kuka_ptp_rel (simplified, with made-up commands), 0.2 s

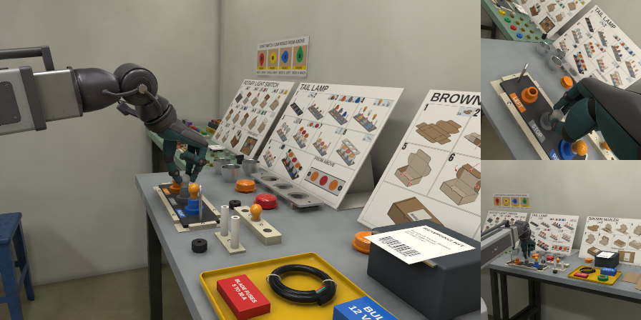R joints -25 98 36 8 -60 -13, 594 302 64, 2 2 -100, 80 60 3, 14, tips 15 32 121, 24 60 122, 6 60 122, -8 29 64, -17 31 57. Torso joints 510. Base. Camera 638 -459 282, 10 97 -23, 100 -9 3

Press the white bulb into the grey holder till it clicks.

PTP_REL {A1 0.00, A2 0.48, A3 0.4, A4 -0.04, A5 -0.45, A6 0.08}
GRIP(0.8)
SET_thumb({thumb_x -2.0, thumb_y -20.2, thumb_z 7.1})
SET_index({index_x 2.0, index_y 11.1, index_z 3.0})
SET_middle({middle_x 0.1, middle_y 10.1, middle_z 4.0})
SET_ring({ring_x 0.1, ring_y 0.1, ring_z 2.1})
